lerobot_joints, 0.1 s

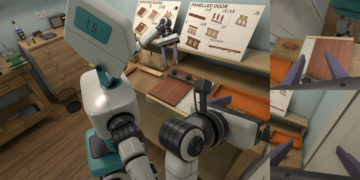R joints 7 80 67 125 -86 90 4, 374 -405 1238, 95 12 -29, 22 -92 33, 128. L joints 84 38 -45 78 -61 107 -82, 459 134 1060, -21 -67 -72, -73 60 -34, 58. Torso joints 253. Base. Camera 31 -559 1562, 19 74 -65, 93 -35 -13
{"right_j1.pos": 7.1, "right_j2.pos": 79.9, "right_j3.pos": 67.0, "right_j4.pos": 125.1, "right_j5.pos": -86.5, "right_j6.pos": 89.8, "right_j7.pos": 3.8, "right_grip.pos": 100, "left_j1.pos": 83.6, "left_j2.pos": 37.8, "left_j3.pos": -45.3, "left_j4.pos": 78.4, "left_j5.pos": -61.1, "left_j6.pos": 107.5, "left_j7.pos": -81.5, "left_grip.pos": 46, "t1.pos": 253.4, "forward.pos": 0.0, "left.pos": 0.0, "turn_left.pos": 0.0}

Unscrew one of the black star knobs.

{"right_j1.pos": 7.2, "right_j2.pos": 79.9, "right_j3.pos": 67.0, "right_j4.pos": 125.1, "right_j5.pos": -86.4, "right_j6.pos": 89.9, "right_j7.pos": 3.8, "right_grip.pos": 100, "left_j1.pos": 91.9, "left_j2.pos": 38.2, "left_j3.pos": -57.4, "left_j4.pos": 76.2, "left_j5.pos": -65.3, "left_j6.pos": 108.9, "left_j7.pos": -98.1, "left_grip.pos": 46, "t1.pos": 253.7, "forward.pos": -0.1, "left.pos": 0.0, "turn_left.pos": 0.0}
